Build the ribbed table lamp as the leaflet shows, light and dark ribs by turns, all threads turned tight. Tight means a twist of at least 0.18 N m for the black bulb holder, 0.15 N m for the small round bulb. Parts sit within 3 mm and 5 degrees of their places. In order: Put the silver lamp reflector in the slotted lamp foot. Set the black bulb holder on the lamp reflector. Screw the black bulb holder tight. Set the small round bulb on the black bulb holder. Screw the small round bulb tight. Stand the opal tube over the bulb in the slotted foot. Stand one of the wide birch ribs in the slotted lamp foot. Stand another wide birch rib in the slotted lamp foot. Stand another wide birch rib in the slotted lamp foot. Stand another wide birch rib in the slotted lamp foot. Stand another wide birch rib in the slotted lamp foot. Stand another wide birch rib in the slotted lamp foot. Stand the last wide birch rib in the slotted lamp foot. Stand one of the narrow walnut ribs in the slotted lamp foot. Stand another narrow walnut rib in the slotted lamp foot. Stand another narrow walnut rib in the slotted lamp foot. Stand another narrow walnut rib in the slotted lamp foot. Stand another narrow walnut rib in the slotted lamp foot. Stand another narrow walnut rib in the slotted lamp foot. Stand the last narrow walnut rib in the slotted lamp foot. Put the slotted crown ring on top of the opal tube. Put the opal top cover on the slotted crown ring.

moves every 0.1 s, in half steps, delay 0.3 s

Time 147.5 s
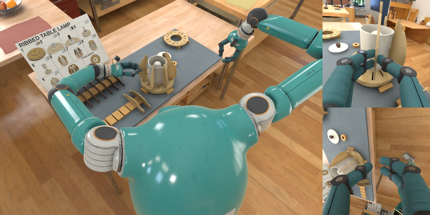C554 R581664443475595519567531432013t500484646i512515647m488515647e647611379 L475700456594521529531493405000t500508645i512492647m488492646e412655373

L500506500505494497500
L500506498505492497500
L502504498505492495500
L502506498505492495500
L502506500505494497500
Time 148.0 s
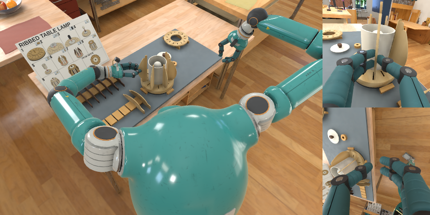C554 R581664443475595519567531432013t500484646i512515647m488515647e647611379 L475700456593519533534495406000t500508645i512492647m488492646e411657371

L500506500502496498500
L502508500
L500510500
L500510500
L500508498
